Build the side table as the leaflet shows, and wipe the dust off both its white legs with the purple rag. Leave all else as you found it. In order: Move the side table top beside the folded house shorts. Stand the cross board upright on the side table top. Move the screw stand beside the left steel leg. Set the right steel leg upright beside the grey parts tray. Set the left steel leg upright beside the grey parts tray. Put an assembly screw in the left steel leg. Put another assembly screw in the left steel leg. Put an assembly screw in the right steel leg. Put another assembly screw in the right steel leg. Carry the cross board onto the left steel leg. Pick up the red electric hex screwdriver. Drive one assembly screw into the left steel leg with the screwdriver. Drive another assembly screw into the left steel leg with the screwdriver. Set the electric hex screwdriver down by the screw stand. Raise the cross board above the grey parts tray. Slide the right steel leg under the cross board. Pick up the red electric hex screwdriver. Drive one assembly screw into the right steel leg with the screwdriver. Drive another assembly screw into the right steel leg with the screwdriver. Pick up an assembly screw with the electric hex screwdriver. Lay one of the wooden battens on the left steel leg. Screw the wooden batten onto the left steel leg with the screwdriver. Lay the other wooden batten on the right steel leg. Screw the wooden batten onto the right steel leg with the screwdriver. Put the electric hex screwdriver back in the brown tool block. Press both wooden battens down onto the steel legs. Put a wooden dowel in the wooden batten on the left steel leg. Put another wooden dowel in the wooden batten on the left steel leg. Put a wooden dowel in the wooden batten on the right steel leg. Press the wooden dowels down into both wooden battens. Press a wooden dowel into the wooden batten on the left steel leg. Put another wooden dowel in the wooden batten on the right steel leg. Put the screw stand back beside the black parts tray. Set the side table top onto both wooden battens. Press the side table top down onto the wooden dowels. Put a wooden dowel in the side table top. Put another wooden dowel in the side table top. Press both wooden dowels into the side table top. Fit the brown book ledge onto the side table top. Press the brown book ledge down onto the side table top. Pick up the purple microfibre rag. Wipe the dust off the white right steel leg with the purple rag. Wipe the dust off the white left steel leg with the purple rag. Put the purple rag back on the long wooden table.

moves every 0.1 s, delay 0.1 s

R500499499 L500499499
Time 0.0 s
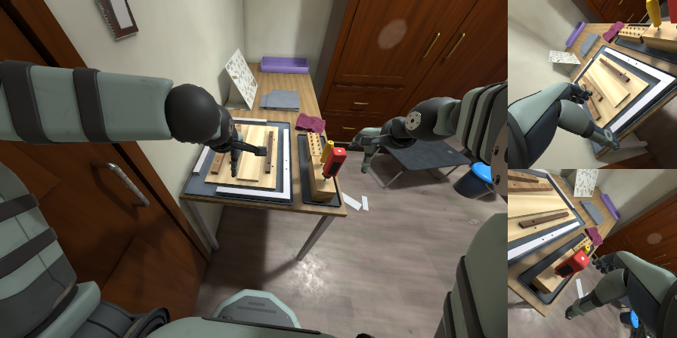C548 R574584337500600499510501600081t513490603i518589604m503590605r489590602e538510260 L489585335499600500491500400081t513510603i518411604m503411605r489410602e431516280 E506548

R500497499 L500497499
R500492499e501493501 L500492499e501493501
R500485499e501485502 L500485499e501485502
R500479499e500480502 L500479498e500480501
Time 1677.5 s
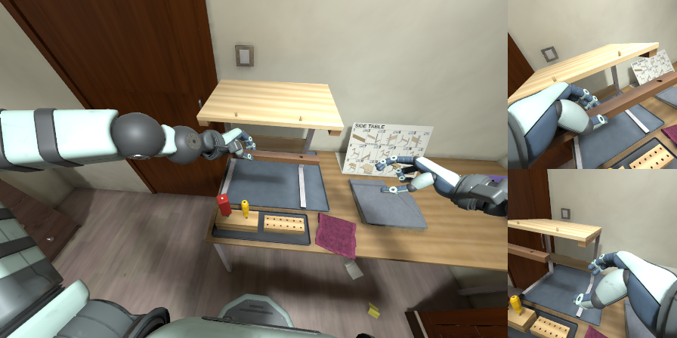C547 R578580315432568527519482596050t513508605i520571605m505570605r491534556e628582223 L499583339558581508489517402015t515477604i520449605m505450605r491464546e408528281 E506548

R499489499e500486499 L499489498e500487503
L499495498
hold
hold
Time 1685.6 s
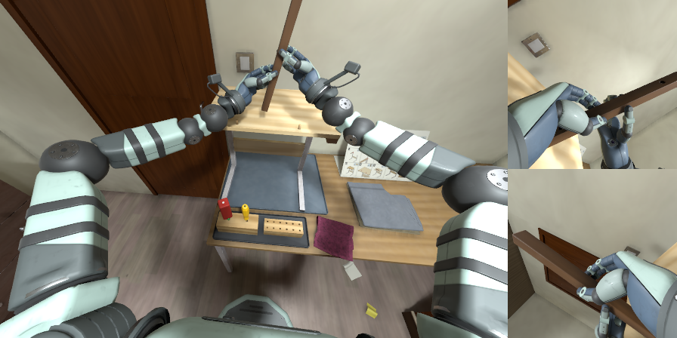C548 R519530375415448506508499600016t513521604i520550605m503550605r491534555e596559290 L515543376592461501501498400015t513476604i519449605m505449605r491464546e418559305 E506548

Rm502478486r500500498 Lt500486496i499507498m500506498
Ri495474486r500500498 Lt501500500i501500500m501500500
Rr500500498 Lt501501500i503500500m502500500
Li501499500m501500500
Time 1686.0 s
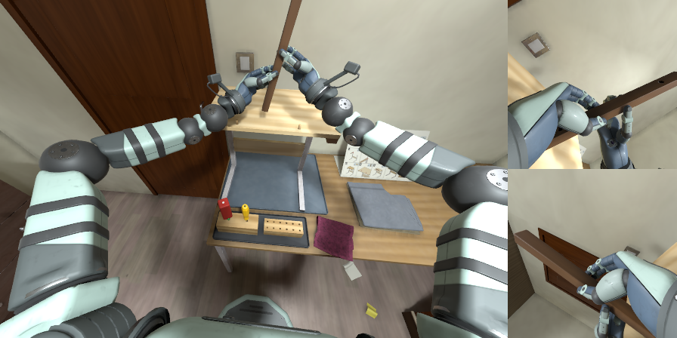C548 R518531375415448506508499600015t514522604i520550605m505550605r491534552e596560290 L514543376592461502501498400019t513479604i518447606m505447605r491464546e418559305 E506548

Rr500500498 L500500498t500500499m500500499
Lt500502499i501498499m500498499
Lt500505499i501493499m500493499r500501503
Rr500501498 Lt500507501i501490500m500489500r500502505
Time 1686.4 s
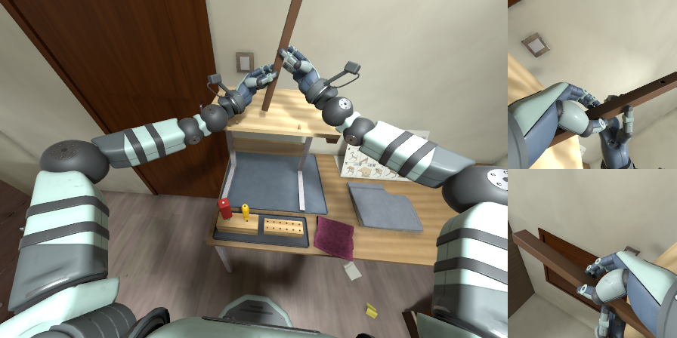C548 R519531375415448506508499600015t514522604i521550605m506550605r492534549e596559290 L515543376592461501501498400024t513481603i519444605m505444605r491464547e418559305 E506548

Lt500508501i501489501m500488501r500502506
Lt500508501i500489501m500489501r500501505
Lt500506500i500493500m500493500r500501504
Rr500501499
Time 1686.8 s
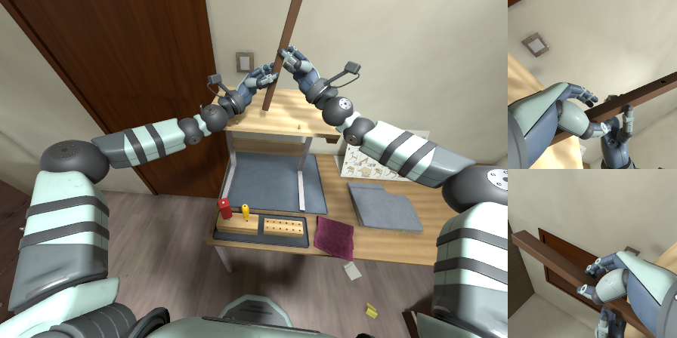C548 R519530375415448506508499600015t514522604i521550605m506550605r491535548e596560290 L515543376592461501501498400045t513489605i520431606m505431606r492466553e418559305 E506548

hold
Lr500500501
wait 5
L499499499
L497498499
L493498498
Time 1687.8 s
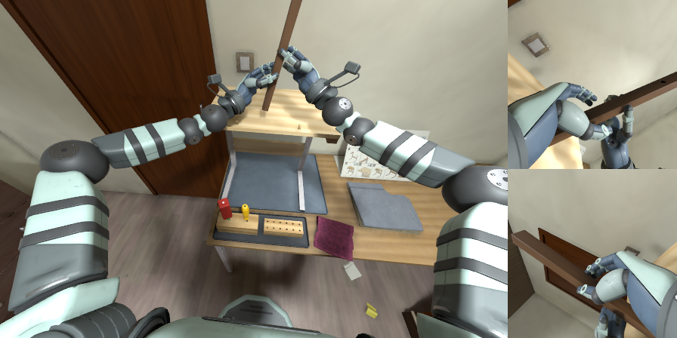C548 R519531375415448506508499600015t514522604i521550605m506550605r491536547e596560290 L514543376592461501501498400050t513492604i520429605m505429605r492466555e418559305 E506548

L484496498
R499499498 L476495499501501502500
L472496500503501506500
L472499500505501510500
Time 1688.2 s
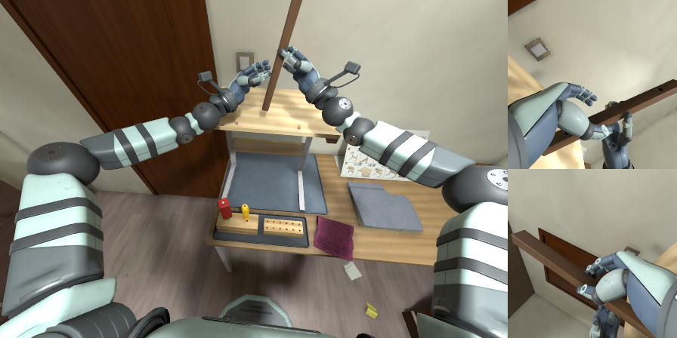C548 R518531375415448506508499600015t514522604i521550605m506550605r491536547e595560290 L508542376593462501500499400050t513492604i520429605m505429605r492466555e413558303 E506548

R499499498500500499500 L474502500509502515500
R500499498500500496500 L477505501512503520500
R499499497499500490500 L479507502512503523500
R499498496498500485500 L479506501512503523500
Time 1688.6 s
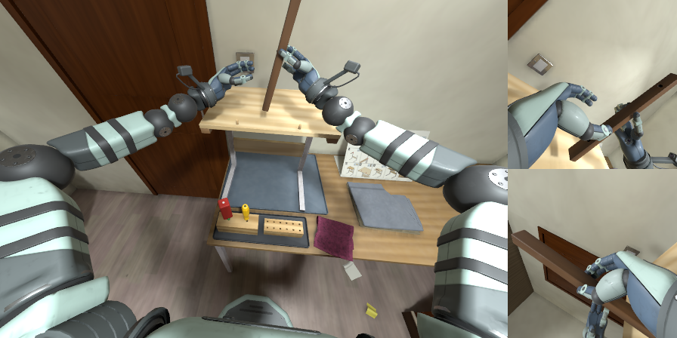C548 R518531375412453506507499600015t514522604i521550605m506550605r491536547e597557288 L496544377599488494495513401050t513492604i520429605m505429605r492466555e406554297 E506548

R498498494498500481500 L479506500513503522500
R497498494497501479500 L479506500513503523500
R496498495497501479500 L480506500513503523500
R496498495498501479500 L480506500513503523500
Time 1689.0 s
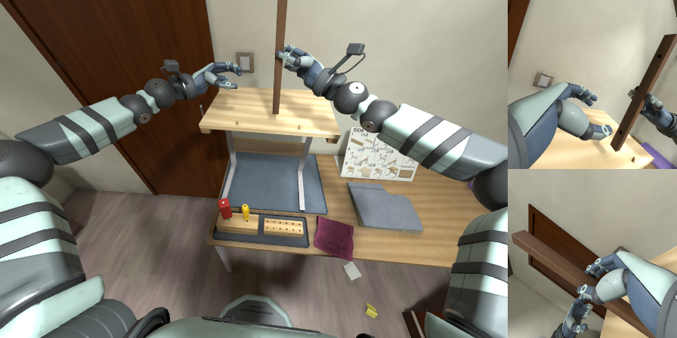C548 R516531374402480508508501600015t514522604i521550605m506550605r491536547e597546283 L486548378597524490484528405050t513492604i520429605m505429605r492466555e406548293 E506548

R496499495498501479500 L480507500512503522500
R496498495497500479500 L481507500512503522500
R495498495497500478500 L481508499513503523500
R495499495497501478500 L481508499513503523500
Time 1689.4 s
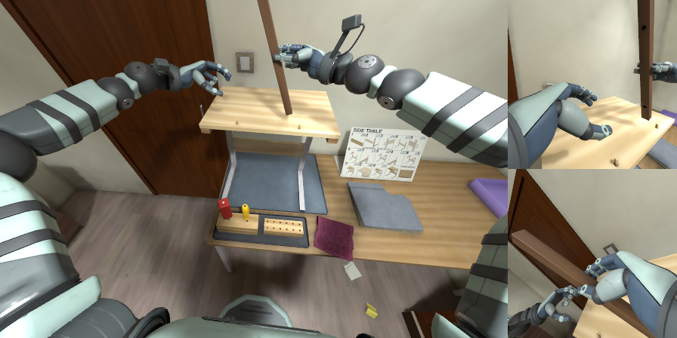C548 R515532372401512509509502600015t514522604i521550605m506550605r491536547e592534279 L477553379583556493468537413050t513492604i520429605m505429605r492466555e408540291 E506548

R495501495498501479500 L481508499512503523500
R495504496498501479500 L481508499512504523500
R496512497498501479500 L481509499513504522500
R496520497498501479500 L482509499513504522500
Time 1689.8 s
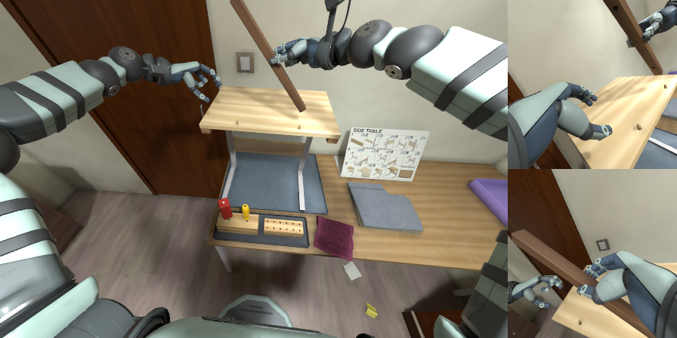C548 R513535372409539509511502599015t514522604i521550605m506550605r491536547e585527277 L469557379562579501452538421050t513492604i520429605m505429605r492466555e411535289 E506548

R497525497499500479500 L484509498511503521500e508487495
R497527497499500479500 L486508498510502519500
R497528497499501479500 L490505498507502513500
R496528496499501478500 L495502498504501507500
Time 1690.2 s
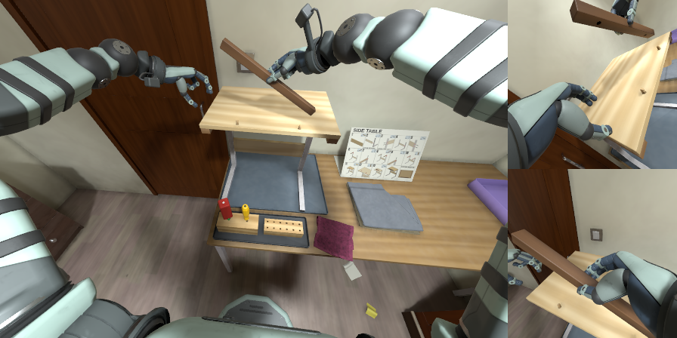C548 R512548371428569508512500599015t514522604i521550605m506550605r491536547e572520275 L459563380533593515436534431050t513492604i520429605m505429605r492466555e414528285 E506548

R496528497499501478500i494474486m498478487r500501500 L498500499502500503500
R496527498499501479500
R496526498499500481500
R497523497499500483500
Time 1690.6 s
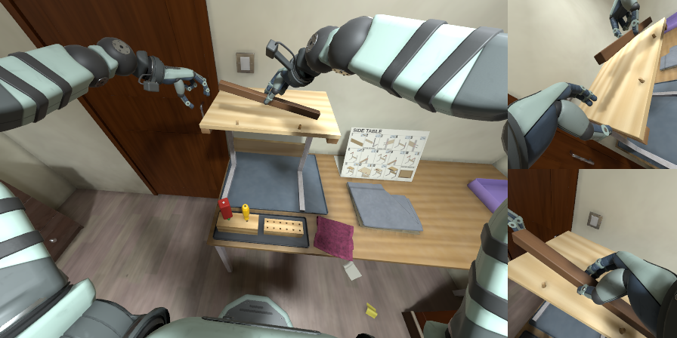C548 R511561370454588508513498599015t514523604i520550605m505550605r491536547e559517275 L458563380529594517434533432050t513492604i520429605m505429605r492466555e415527284 E506548

R499516497500501488500
R500508498500501493500
hold
R502500498
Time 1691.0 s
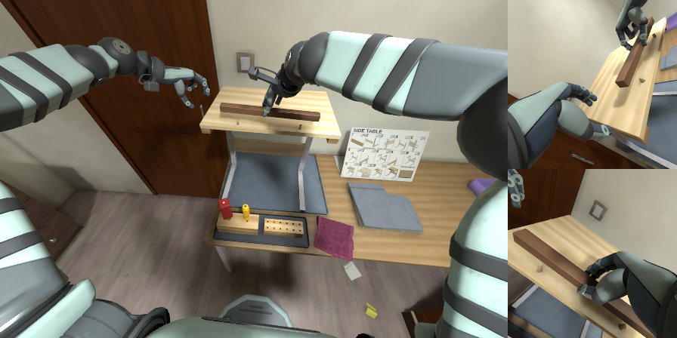C548 R510567370469595507513496599015t514523604i520550605m505550605r491537547e553517275 L458563380529594517434533432050t513492604i520429605m505429605r492466555e415527284 E506548

hold
hold
hold
hold
hold
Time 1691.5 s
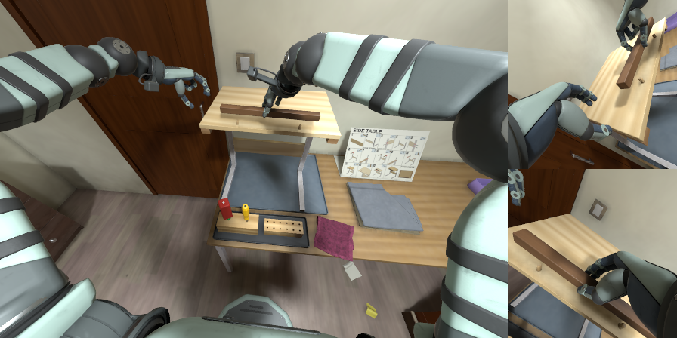C548 R510568370469595507513497599015t514523604i520550605m505550605r491537547e553517275 L458563380529594517434533432050t513492604i520429605m505429605r492466555e415527284 E506548

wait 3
L502499498
R503499498 L503499497
L504499497
hold
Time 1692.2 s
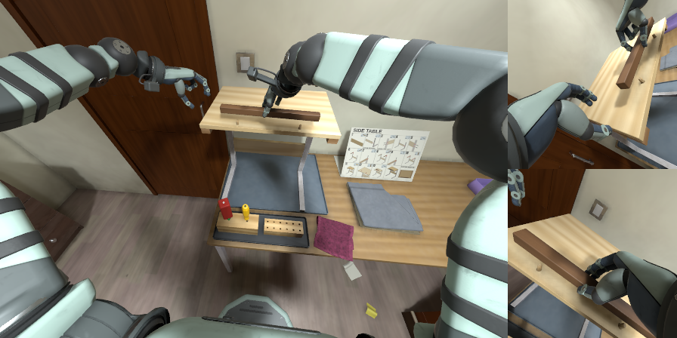C548 R511568370469595507513497599015t514523604i520550605m505550605r491537547e553517275 L459563380529594517434533432050t513492604i520429605m505429605r492466555e415527284 E506548

hold
hold
R501500498
R501504497499499499500
R500508497497499499500
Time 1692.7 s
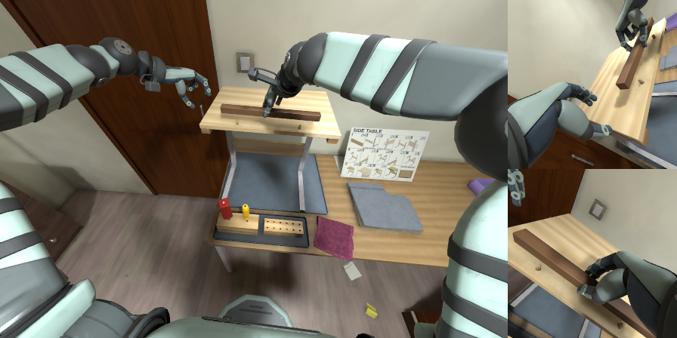C548 R511568370469595507513497599015t514523604i520550605m505550605r491537547e553517275 L459563380529594517434533432050t513492604i520429605m505429605r492466555e415527284 E506548

R500510497497500499500
R500510496497500499500
hold
R501501498
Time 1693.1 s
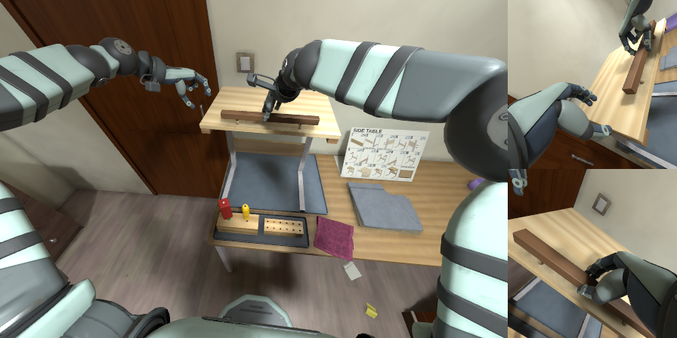C548 R510572369470595503512501599015t514523604i520550605m505550605r491537547e553518277 L459563380529594517434533432050t513492604i520429605m505429605r492466555e415527284 E506548

hold
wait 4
R501500498
hold
R501501498
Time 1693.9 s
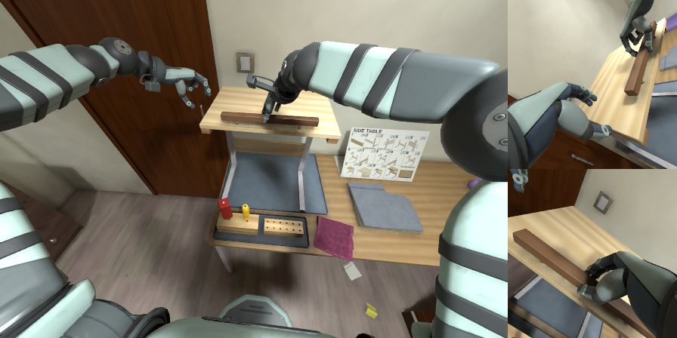C548 R510573369470595503512501599015t514523604i520550605m505550605r491537547e553518277 L459563380529594517434533432050t513492604i520429605m505429605r492466555e415527284 E506548

R501502498
R501503498
R501503498
R501503498
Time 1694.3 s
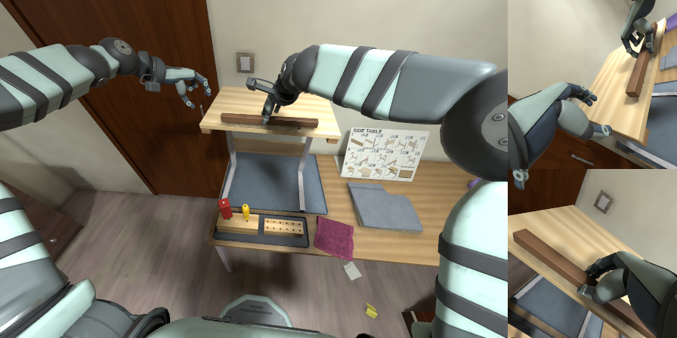C548 R510574369470595503512501599015t514523604i520550605m505550605r491537547e553519277 L459563380529594517434533432050t513492604i520429605m505429605r492466555e415527284 E506548

R501504498
R501505498
R501506498
R501506499
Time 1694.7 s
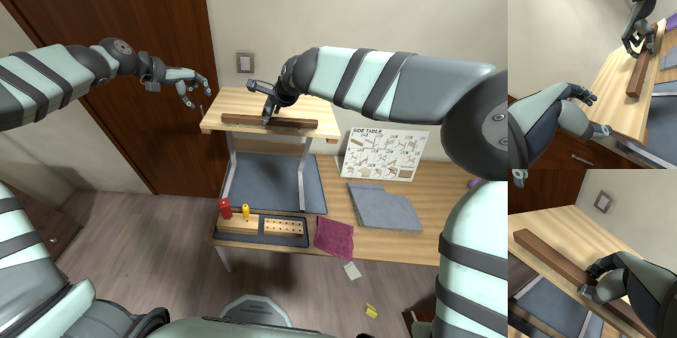C548 R510574369470595503512501599015t514523604i520550605m505550605r491537547e553519277 L459563380529594517434533432050t513492604i520429605m505429605r492466555e415527284 E506548

R501506499
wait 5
Rt505547469i495473485
hold
hold
R501504499t502528489i498485494m499488494
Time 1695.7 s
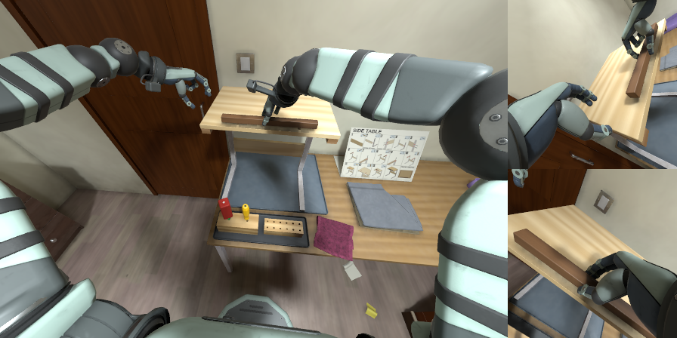C547 R510574370470595503512500599015t513523604i520550605m505551605r491537547e553519278 L459563380529594517434533432050t513492604i520429605m505429605r492466555e415527285 E506548

R501503499t501500500i501500500m500499500
R501502498m501500500
R501500498t500500499i499501500m501501500
Ri499501500
Rt500500499m500501500
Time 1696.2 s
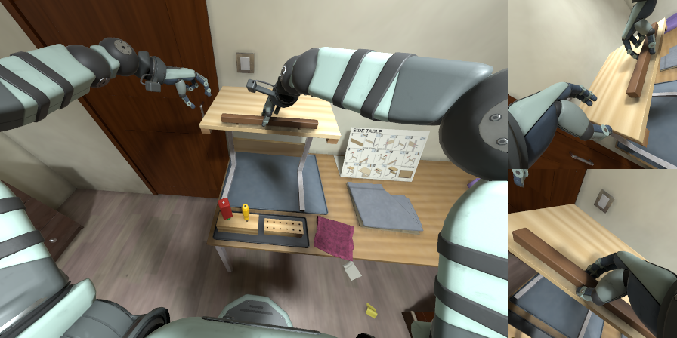C548 R510575369470595502512501599019t514520604i521552606m506552605r491537547e553519277 L459563380529594517434532432050t513492604i520429605m505429605r492466555e415527284 E506548

Rt500497500i500505500m499505500
Rt499495500i500509499m499509499r500499504
R501497498t499494500i500511499m500511499
R501494499t499493501i500511500m500511500r500499504
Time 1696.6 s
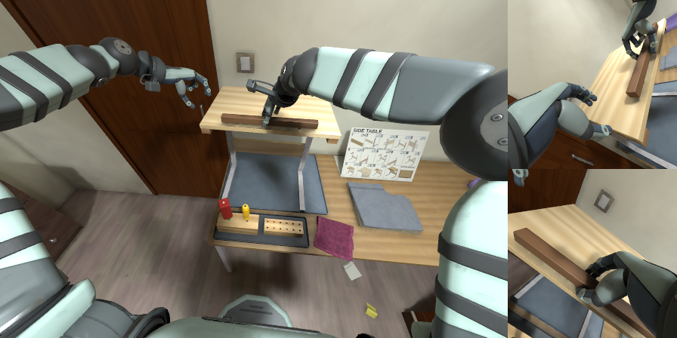C548 R510575369470595503512501599027t514517604i520557606m505557605r491536548e553519277 L459563380529594517434533432050t513492604i520429605m505429605r492466555e415527284 E506548

R502489499r500499504 L505499497
R504484498501499500500r500499504 L510499496500499500500
R510482496504496498500t500499500r500499503 L521497492500496500500
R519483494507492497500r500499502e518495493 L533495489500493500500
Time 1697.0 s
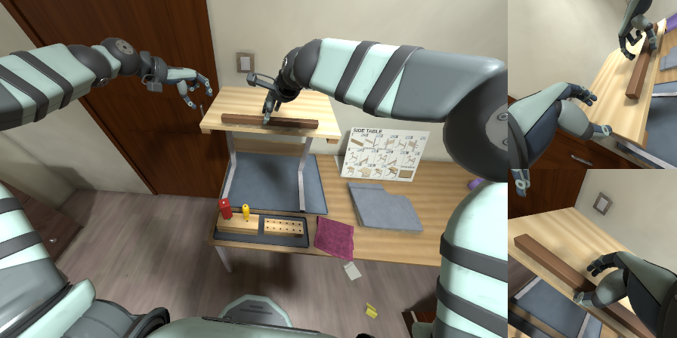C548 R511569369471596503511500599044t513510605i520567606m505568605r492534554e554517275 L462563379529594517435533431050t513492604i520429605m505429605r492466555e417525283 E506548

R529486493510488496500 L541494487500492500500
R536489492512485495500 L544495487500491501500
R537490492513484494500 L541495488500492501500
R536491493513483494500 L535496489500493500500
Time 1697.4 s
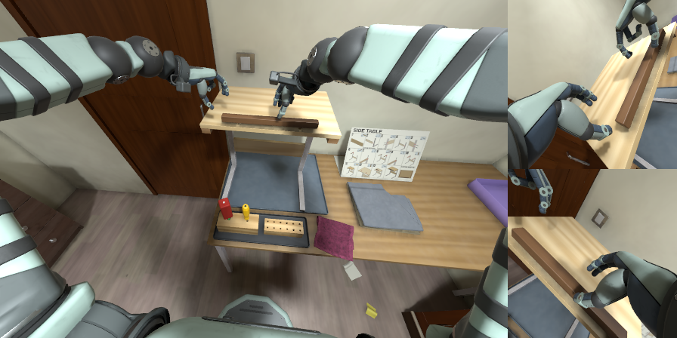C548 R523564367476596513491484598044t513511605i520568606m505568605r492534555e568514268 L479561375526594520444532424050t513492604i520429605m505429605r492466555e425517279 E506548

R532492493512484494500 L523498492500495500500
R528493494511486495500 L512498495500497500500
R519494495507491496500 L504499498
R510497497504495498500
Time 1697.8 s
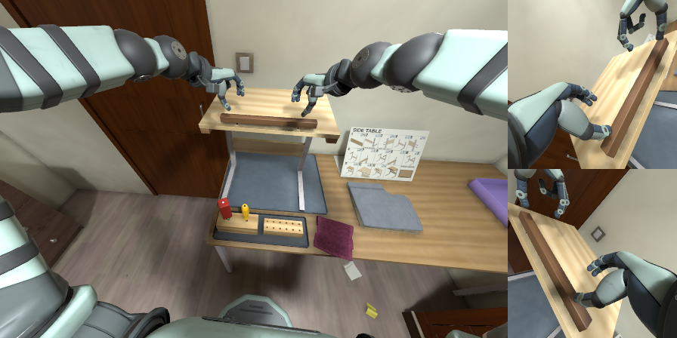C548 R537560365479594525468469590044t513510605i520568606m505568605r492534555e579514263 L487560372525594522449532420050t513492604i520429605m505429605r492466555e429515278 E506548

R503498498
hold
hold
hold
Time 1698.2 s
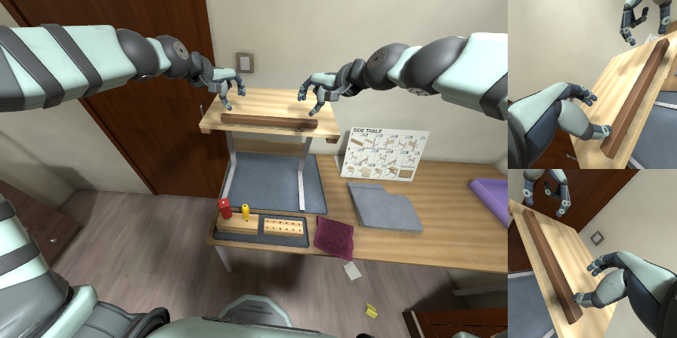C548 R538560365479594527465467588044t513510605i520568606m505568605r492534555e581515262 L487560372525594522449532420050t513492604i520429605m505429605r492466555e429515278 E506548

L500499498
hold
L499499498
R499499499
hold
L499499499
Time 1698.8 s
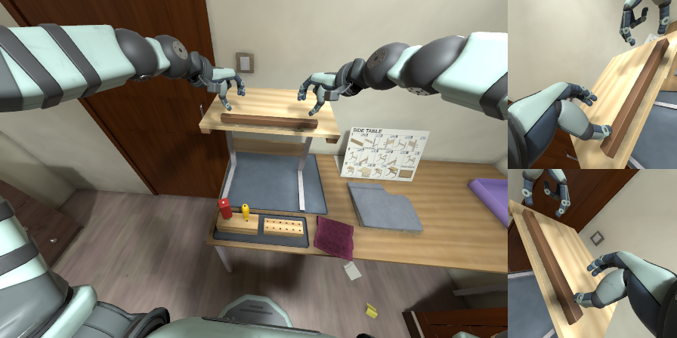C548 R538560365479594527465468588044t513510605i520568606m505568605r492534555e581514263 L487560372525594522449532420050t513492604i520429605m505429605r492466555e429515278 E506548

hold
hold
Lt504498501i500497500
Lt524486500i501484498m500490501r500501505
Lt542466489i502467490m500470499r499493528
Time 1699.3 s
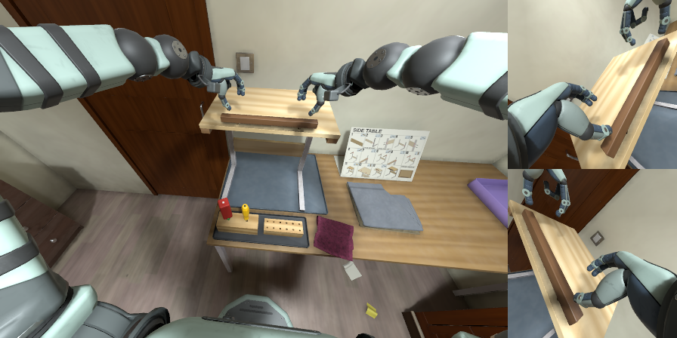C548 R538560365479594527465468588044t513510605i520568606m505568605r492534555e580514263 L487560372525594522449532420050t513492605i520429605m505429605r492466555e429515278 E506548

Lt541448474i502462483m499458492r496458545
Lt518440463i501470481m498460485r494421527
Lt493451467i501482485m498476486r495423499
Lt485472481m499490492r498455483
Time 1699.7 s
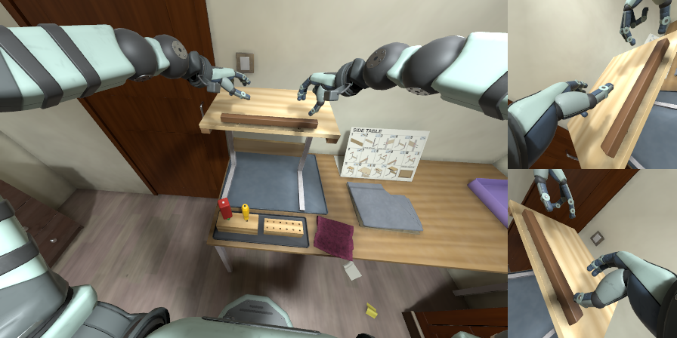C548 R538560365479594527465468588044t513510605i520568606m505568605r492534555e581514263 L487560372525594522449532420041t563442582i522389590m504387599r488427603e429515278 E506548

Lt490490494i499499500m500498498r500486490
Lt497504504i494519516m500518511r500504503
Lt495517510i491546525m500557512r502541514
Lt486529510i494567519m501580484r505574496
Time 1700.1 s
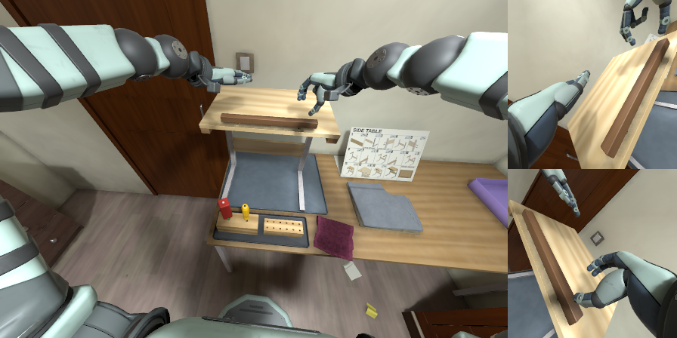C548 R538560365479594527465468588044t513510605i520568606m505568605r492534555e581514263 L487560372525594522449532420020t550416565i520385588m504381595r486384588e429515278 E506548

Lt476537501i498558506m502563461r505569468
Lt476532494i501534498m502528462r503540459
Lt484520495i500511498r501511474
Lt491510496i500503499m500501493
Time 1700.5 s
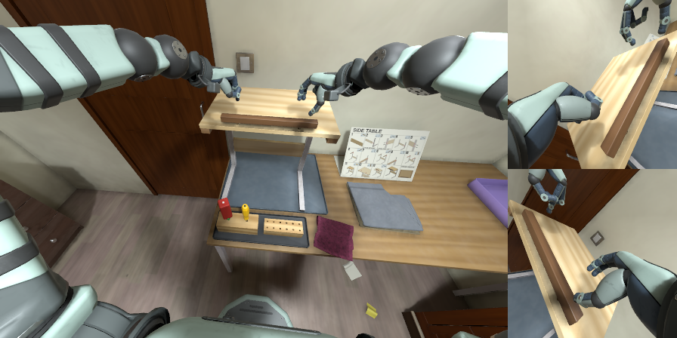C548 R538560365479594527465468588044t513510605i520568606m505568605r492534555e581514263 L487560372525594522449532420000t527452571i514455606m505463569r491464568e429515278 E506548

Lt495503498i500503499r500501495
Rt504502500i500504500m500501500 Lt498502499r500500496
Rt525515499i501516498m500511502r500499506 Lt499501499
Rt542534488i502534491m500532499r499507528
